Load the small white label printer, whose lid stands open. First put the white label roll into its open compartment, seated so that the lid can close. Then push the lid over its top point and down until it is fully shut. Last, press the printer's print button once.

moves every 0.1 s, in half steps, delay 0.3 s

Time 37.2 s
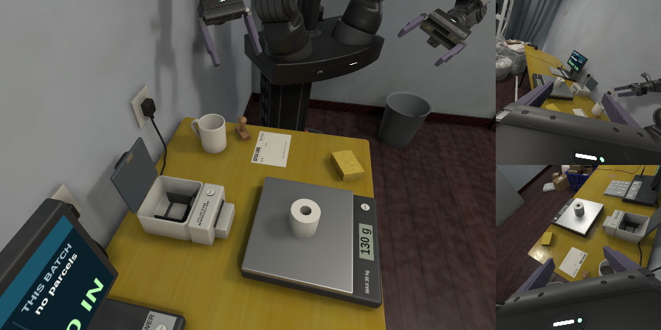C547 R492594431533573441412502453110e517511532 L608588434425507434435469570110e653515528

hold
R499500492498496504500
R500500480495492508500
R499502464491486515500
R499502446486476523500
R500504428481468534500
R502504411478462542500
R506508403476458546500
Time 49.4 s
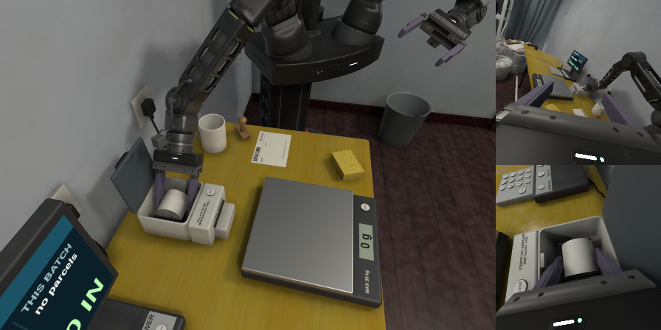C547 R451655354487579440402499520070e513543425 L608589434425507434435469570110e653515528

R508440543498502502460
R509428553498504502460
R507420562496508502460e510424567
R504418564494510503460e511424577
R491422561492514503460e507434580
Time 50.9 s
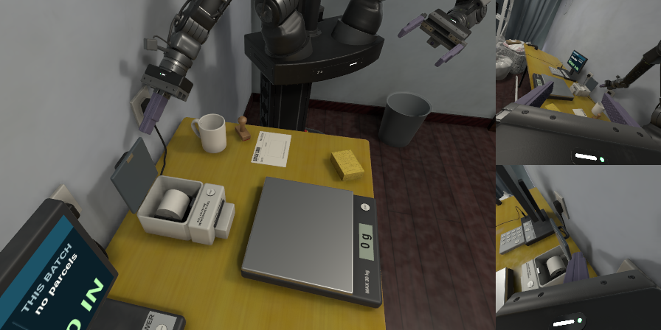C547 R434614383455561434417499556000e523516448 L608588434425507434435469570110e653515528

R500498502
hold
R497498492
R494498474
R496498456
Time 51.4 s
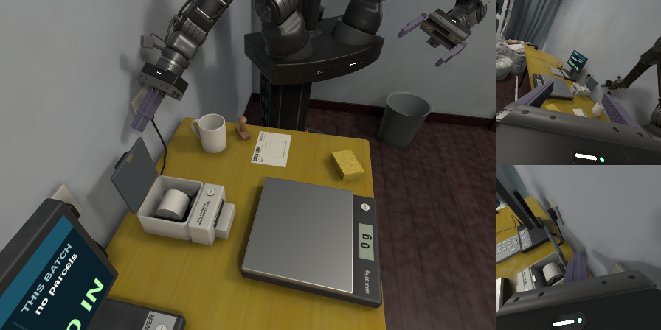C547 R432613384453559434418500558000e524517447 L608589434425507434435469570110e653515528

R505496447
R528494451502498498500
R557494467504494498500
R576498479504490498500
R581508483504488498500
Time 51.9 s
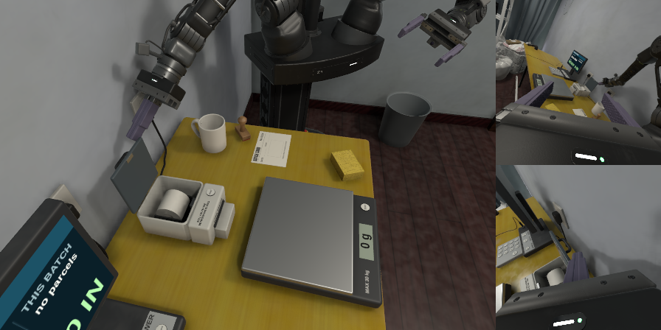C547 R433613372454560434418500557000e523518446 L608589434425507434435469570110e653515528

R575524483504488498500
R571538484506488495500
R563548486506486495500
R553558489506486497500e514526473
R543564490506488497500
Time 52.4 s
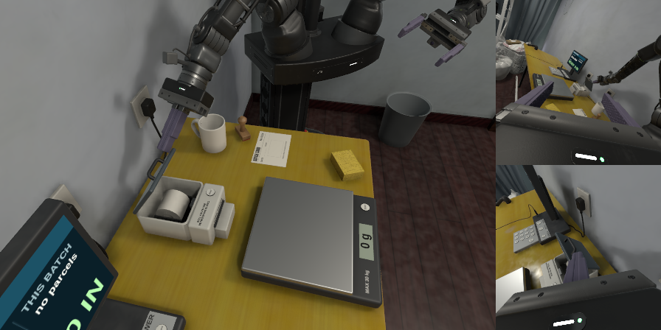C547 R454618367462564433413500549000e532518447 L608589434425507434435469570110e653515528

R532564493504490498500
R520556496504490498500
R510542499504492498500
R504530500
R500524502
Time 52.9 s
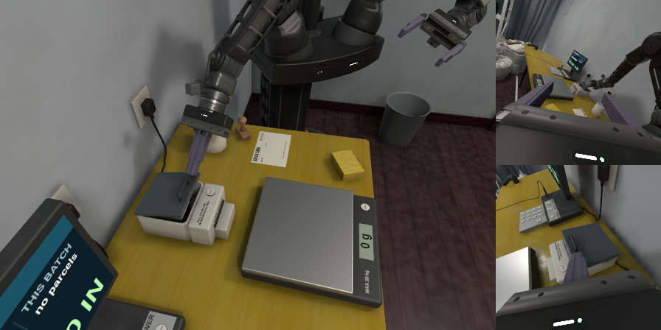C547 R465634364471567432408500539000e536528438 L608589434425507434435469570110e653515528

R500524504
R501532506
R499536506
R499536506
hold
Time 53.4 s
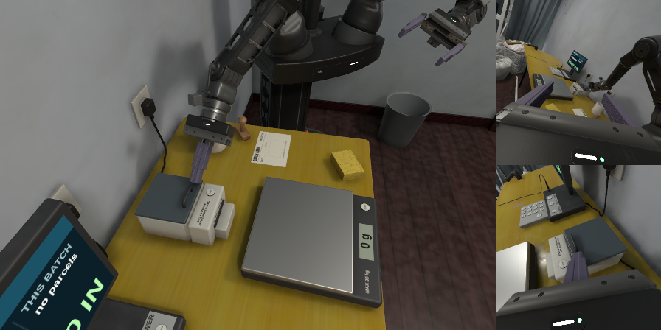C547 R466638363472566430407500537000e537532435 L608588435425507434436469570110e653515528

hold
hold
R499522506
R500504504
R508484495
R517466488
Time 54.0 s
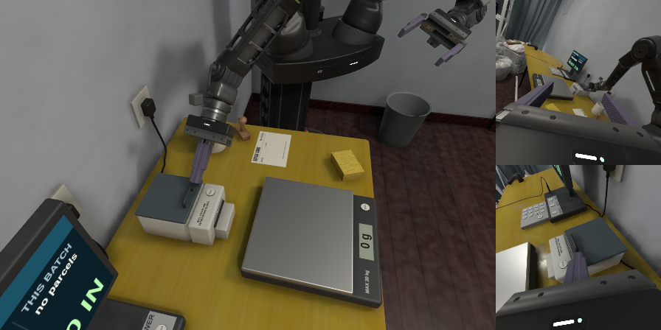C547 R465638363472565430407500537000e537532435 L608589435425507434435469570110e653515528

R532470479
R542492474
R532518479
R517534490
R504532500
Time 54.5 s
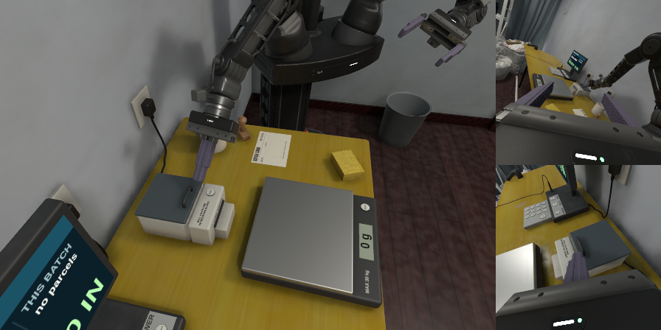C547 R471633360473568432407500537000e539527440 L608588434425507434435469570110e653515528

R500522502
R500518502
R500516502
hold
hold
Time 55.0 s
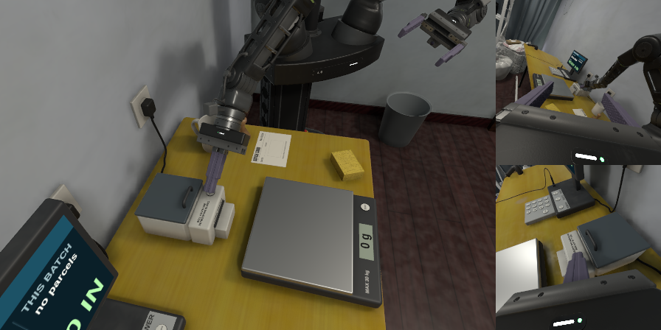C547 R474640357473568432407500537000e542534436 L608588434425507434435469570110e653515528

hold
hold
R498500502
R498482502504500498540
R498452500502500500540
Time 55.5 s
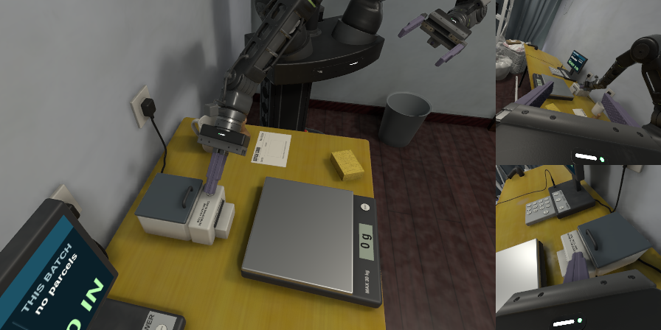C547 R474640357472567431407500537000e543534435 L608588434425507434435469570110e653515528

R501426506500500500540
R505414516500500500540
R508412523500500500540
R511420529500500500540
R511430531500500500540
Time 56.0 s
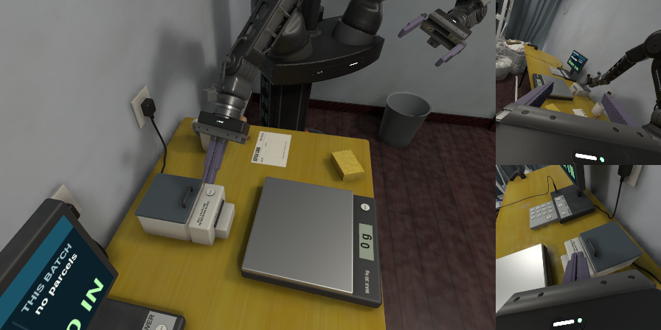C547 R475626359473568432407500537010e538521446 L608588434425507434436469570110e653515528

R508448523500500500540
R503468516500500500540
R501484508500500500540
R500494502500500500540
R500498500500500500540
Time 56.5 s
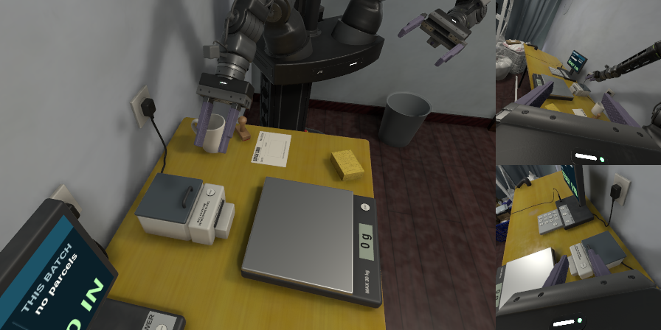C547 R477610365473568432407500537055e530508465 L608588434425507434436469570110e653515528

R500500502500500500537
hold
R498498502
hold
hold
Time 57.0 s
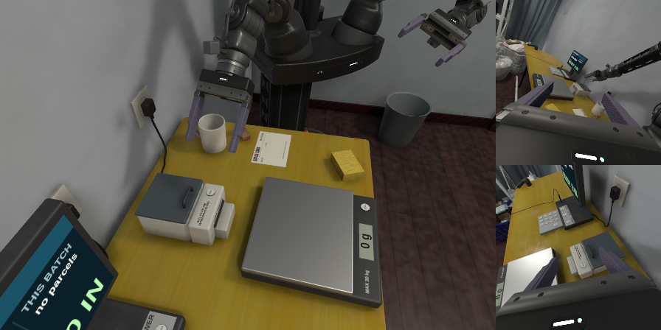C547 R478610365473568432407500537100e530508465 L608588434425507434435469570110e653515528

hold
hold
hold
hold
hold
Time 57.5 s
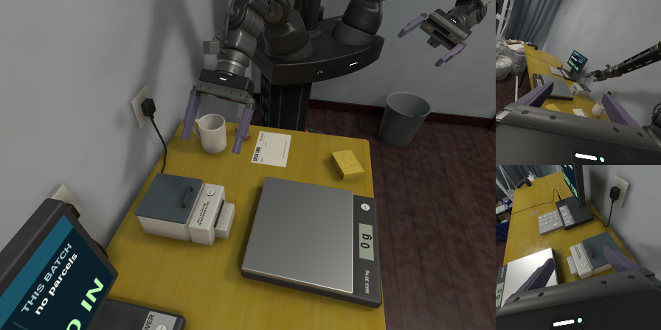C547 R477610365473568432407500537110e529507465 L608588434425507434435469570110e653515528

hold
hold
hold
hold
hold
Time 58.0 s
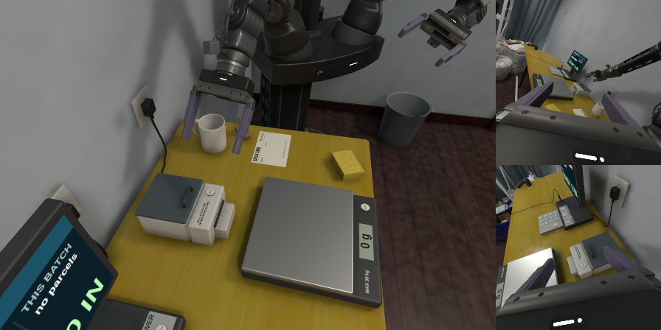C547 R477610365473568432407500537110e529507465 L608588434425507434435469570110e653515528

done
